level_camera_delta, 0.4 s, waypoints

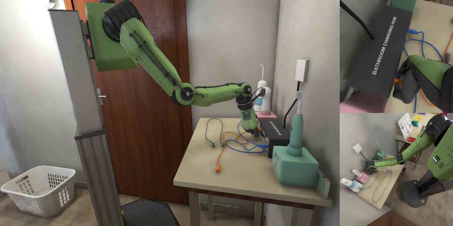R 393 343 762, 52 73 44, -29 63 -72, 3, tips 13 34 105, 18 59 110, 6 45 63, -10 43 56. Base. Camera 373, -2 27 96, 100 9 0

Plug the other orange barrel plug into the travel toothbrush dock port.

R473484491492484506511t503492501i499509499m500499510r500498509 B500500501
